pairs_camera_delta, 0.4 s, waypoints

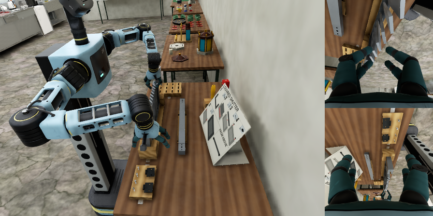R -44 129 768, 10 58 81, -99 0 12, 112, tips 19 -66 131, 19 66 131, -19 66 131, -19 -66 131. L -61 -153 1286, -5 57 82, -95 22 -21, 27, tips 19 22 131, 19 -21 131, -19 -22 131, -19 22 131. Base. Camera 892, -8 -81 -59

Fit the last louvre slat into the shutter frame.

R: position x=+0 y=-1 z=+0 rotation rx=-0.1 ry=+0.0 rz=+0.0 | L: position x=+15 y=-96 z=+133 rotation rx=-1.8 ry=+8.6 rz=+5.3 grip=+1 thumb thumb_x=+0 thumb_y=+0 thumb_z=+0 index index_x=+0 index_y=-1 index_z=+0 middle middle_x=+0 middle_y=+0 middle_z=+0 ring ring_x=+0 ring_y=+0 ring_z=+0 | base forward=+0 left=+0 turn_left=+0.0
